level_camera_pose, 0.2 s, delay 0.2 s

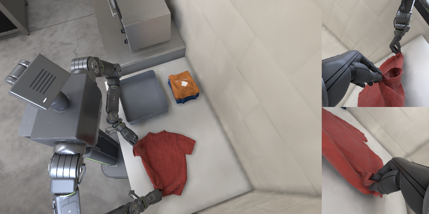R -78 1172 -45, 24 96 13, 86 -27 44, 0, tips 11 34 105, 18 42 105, 1 41 106, -10 38 102, -23 40 92. L -220 1070 222, 37 85 -37, -60 52 61, 0, tips 14 -38 105, 19 -45 106, 2 -39 106, -10 -38 102, -23 -40 91. Base. Camera 1208, -5 92 40, 100 5 0
R481793239524596513586473544000t500500500i500500500m500500500r500500500l500500500 L445768305537585463440552561000t500500500i500500500m500500500r500500500l500500500 B500500500

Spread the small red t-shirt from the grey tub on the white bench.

R480794238522597511587475544000t504525488i498485493m502491495r500501500 L445767306t502475488i497517492m502507496l500499500
